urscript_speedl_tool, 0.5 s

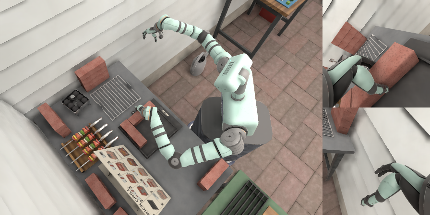R -13 1145 1061, 0 100 1, -94 0 33, 73, tips 13 -3 104, 20 81 105, 5 82 105. L -54 1256 539, -1 100 -1, 70 0 -71, 52, tips 13 -7 104, 20 -72 105, 5 -71 106. Base. Camera 1295, 5 91 42, 100 -6 0

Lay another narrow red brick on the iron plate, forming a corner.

speedl(in_tool([0.000, 0.000, 0.000, 0.00, 0.00, 0.00]), a=5) # right
rq_move(25) # right
set_thumb([0.000, 0.000, 0.000]) # right
set_index([0.000, 0.000, 0.000]) # right
set_middle([0.000, 0.000, 0.000]) # right
speedl(in_tool([0.001, 0.000, -0.038, 0.00, 0.00, 0.00]), a=5) # left
rq_move(45) # left
set_thumb([0.000, 0.025, -0.002]) # left
set_index([0.000, -0.020, -0.002]) # left
set_middle([0.000, -0.022, 0.000]) # left
set_base([0.000, 0.000, 0.000])
